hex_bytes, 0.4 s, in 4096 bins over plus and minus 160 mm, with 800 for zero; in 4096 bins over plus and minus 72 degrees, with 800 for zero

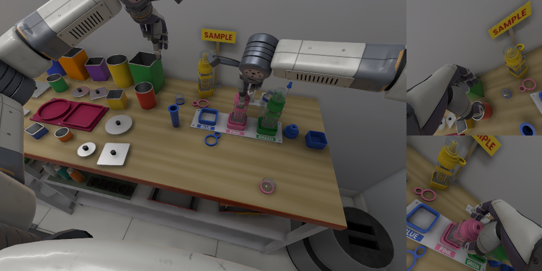R 129 398 475, 1 100 0, 22 0 98, 57, tips 15 11 124, 24 83 125, 6 83 126, -10 40 66, -21 39 60. L -135 287 572, 0 100 0, -6 0 -100, 48, tips 15 -15 124, 24 -78 125, 6 -79 125, -10 -40 66, -21 -39 59. Base. Camera 530, 0 79 62, 100 0 0

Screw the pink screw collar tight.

7FF7FE7FA8038053C36728008008008008008008008008008008008008008008008008008008008008007F9800800800800800800800800800800800800800800800800800800
